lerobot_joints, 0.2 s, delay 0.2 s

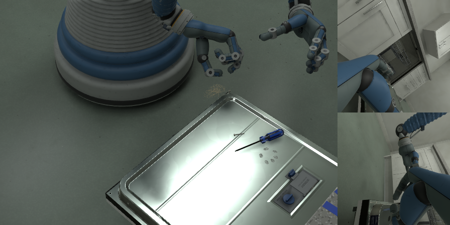R joints 74 -5 23 97 -6 84 -80, 559 -24 308, 68 -28 -68, 53 82 19, 5, tips 30 53 176, 32 97 178, 11 70 119, -18 65 107. L joints 62 11 9 43 -70 85 102, 696 115 430, -3 -100 1, -99 3 -11, 154, tips 26 17 196, 37 -167 198, 7 -168 200, -22 -169 194. Torso joints 9. Camera 1274 -1078 1507, -46 49 -74, 73 69 0
{"right_j1.pos": 74.2, "right_j2.pos": -5.3, "right_j3.pos": 22.5, "right_j4.pos": 96.9, "right_j5.pos": -6.1, "right_j6.pos": 83.8, "right_j7.pos": -79.9, "right_grip.pos": 3, "right_thumb_x.pos": 29.8, "right_thumb_y.pos": 52.9, "right_thumb_z.pos": 176.1, "right_index_x.pos": 32.5, "right_index_y.pos": 97.0, "right_index_z.pos": 178.2, "right_middle_x.pos": 11.0, "right_middle_y.pos": 70.2, "right_middle_z.pos": 119.3, "right_ring_x.pos": -18.4, "right_ring_y.pos": 64.7, "right_ring_z.pos": 106.6, "left_j1.pos": 62.0, "left_j2.pos": 11.2, "left_j3.pos": 8.9, "left_j4.pos": 42.8, "left_j5.pos": -69.6, "left_j6.pos": 85.1, "left_j7.pos": 102.3, "left_grip.pos": 100, "left_thumb_x.pos": 26.5, "left_thumb_y.pos": 17.3, "left_thumb_z.pos": 196.4, "left_index_x.pos": 37.1, "left_index_y.pos": -167.1, "left_index_z.pos": 198.5, "left_middle_x.pos": 7.0, "left_middle_y.pos": -167.7, "left_middle_z.pos": 199.6, "left_ring_x.pos": -22.1, "left_ring_y.pos": -168.6, "left_ring_z.pos": 193.6, "t1.pos": 9.3}

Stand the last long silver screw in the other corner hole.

{"right_j1.pos": 73.9, "right_j2.pos": 3.8, "right_j3.pos": 27.9, "right_j4.pos": 97.6, "right_j5.pos": -8.6, "right_j6.pos": 82.0, "right_j7.pos": -65.9, "right_grip.pos": 3, "right_thumb_x.pos": 30.0, "right_thumb_y.pos": 52.8, "right_thumb_z.pos": 176.1, "right_index_x.pos": 32.4, "right_index_y.pos": 97.2, "right_index_z.pos": 178.2, "right_middle_x.pos": 10.9, "right_middle_y.pos": 70.1, "right_middle_z.pos": 119.3, "right_ring_x.pos": -18.3, "right_ring_y.pos": 64.8, "right_ring_z.pos": 106.0, "left_j1.pos": 62.2, "left_j2.pos": 11.2, "left_j3.pos": 8.9, "left_j4.pos": 43.1, "left_j5.pos": -69.6, "left_j6.pos": 85.1, "left_j7.pos": 102.2, "left_grip.pos": 100, "left_thumb_x.pos": 26.4, "left_thumb_y.pos": 17.3, "left_thumb_z.pos": 196.4, "left_index_x.pos": 37.1, "left_index_y.pos": -167.0, "left_index_z.pos": 198.5, "left_middle_x.pos": 7.0, "left_middle_y.pos": -167.6, "left_middle_z.pos": 199.6, "left_ring_x.pos": -22.1, "left_ring_y.pos": -168.6, "left_ring_z.pos": 193.6, "t1.pos": 8.6}
